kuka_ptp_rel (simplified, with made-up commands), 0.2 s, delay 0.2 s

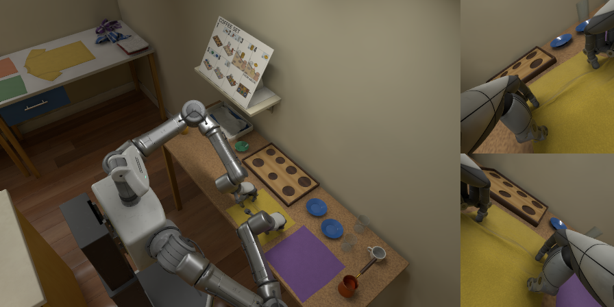R joints 29 65 -45 138 32 -80 74, 535 -258 15, 0 7 -100, 100 -2 0, 25, tips 14 21 134, 17 77 135, 7 47 76, -11 44 68. L joints 104 24 -102 102 -121 64 -68, 541 -84 15, 0 -7 -100, -100 5 0, 28, tips 13 -18 134, 17 -78 135, 7 -47 75, -11 -43 66. Torso joints 653. Base. Camera -71 -760 1360, 40 54 -74, 79 -61 -1

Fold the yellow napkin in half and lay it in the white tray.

R: PTP_REL {A1 0.01, A2 -0.01, A3 -0.01, A4 -0.05, A5 0.02, A6 0.03, A7 -0.02}
R: GRIP(2.0)
R: SET_thumb({thumb_x 0.3, thumb_y 1.5, thumb_z -0.2})
R: SET_index({index_x 0.7, index_y -2.8, index_z -0.4})
R: SET_middle({middle_x 0.0, middle_y 0.0, middle_z -2.4})
R: SET_ring({ring_x 0.0, ring_y 1.2, ring_z -1.5})
L: PTP_REL {A1 0.01, A2 0.06, A3 0.00, A4 0.01, A5 0.04, A6 -0.03, A7 -0.06}
L: GRIP(1.8)
L: SET_thumb({thumb_x 0.5, thumb_y -3.9, thumb_z -0.4})
L: SET_index({index_x 0.6, index_y 1.9, index_z -0.1})
L: SET_middle({middle_x 0.0, middle_y 0.0, middle_z -2.0})
L: SET_ring({ring_x 0.0, ring_y -0.3, ring_z -1.9})
